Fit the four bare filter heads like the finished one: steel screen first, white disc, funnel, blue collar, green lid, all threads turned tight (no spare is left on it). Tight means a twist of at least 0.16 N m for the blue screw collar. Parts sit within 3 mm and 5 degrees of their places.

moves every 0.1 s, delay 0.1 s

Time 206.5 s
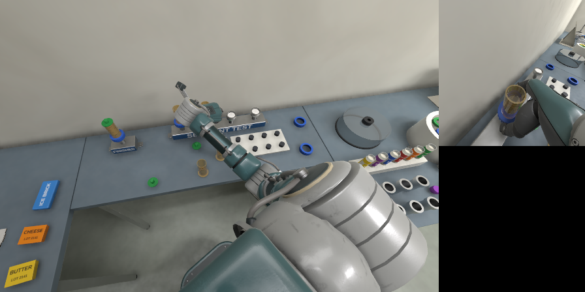C558 R487654384473591532576500565057t514507624i524578625m506580625r490542556l478542551e544626296 E462558

R499499502500442501500t501504500i500504500r500499506l501498505e572467515
R498498501500447501500t501505500r500499505l501497504
R498498502500452501500l501498504
R497498502501457501500r500500502l500500503
R499497503501463501500r500500502
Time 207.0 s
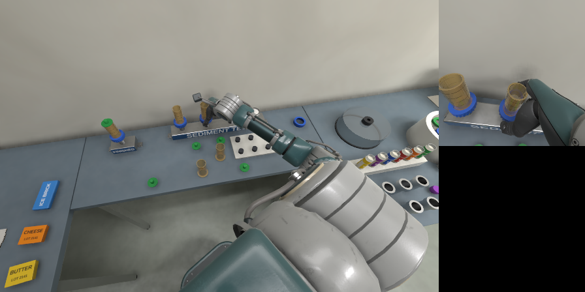C558 R485654383459591496491501600055t515511624i524582625m507581625r490540562l479539557e570607307 E462558

R500498502500472501500r500500502l500500502
R500498502500482501500r500500502
R500498500500491501500r500500502
R500498499r500500502
hold
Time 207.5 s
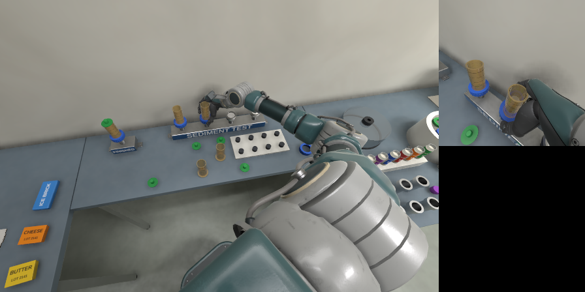C558 R485654383462591481455500589055t515511624i524582625m507581625r490540565l478539559e572600313 E462558

hold
hold
Rt500505500i499495500m500495500
R500499499501501500500
Rt499500500i500495500m500495500
R500499499500502500500t500499500i500495500m500495500
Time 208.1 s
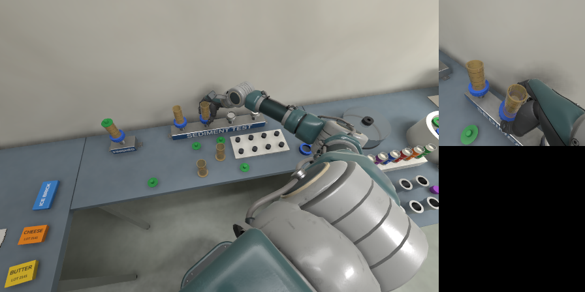C558 R485654384462591482456500590050t515512625i523577625m506577626r490540566l478539559e572600313 E462558

R500500499500510500500m500499500
R501500497500520500500i500496500
R501500495499530500500i500496500
R502500495499537500500t500507500i500498500m500495499
R502500496500542500500t500513499i499494499m499492498r500500497l501500498
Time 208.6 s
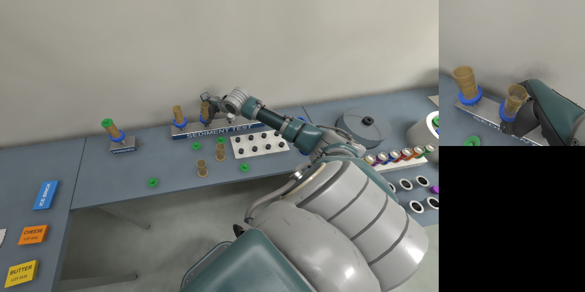C558 R485654383458591497494501600049t515512625i524574626m507577626r490540566l478539559e570608305 E462558

R502500496500549500500t501518497i499491498m499489497
R502500496499556499500r500500497l501500497
R501500496499560499500t500518497i498490498m500488497r500500497e427532488
R500500496499560499500l500500498e422519498
R499499496499560500500m500490498r500500497l500500498e419506506
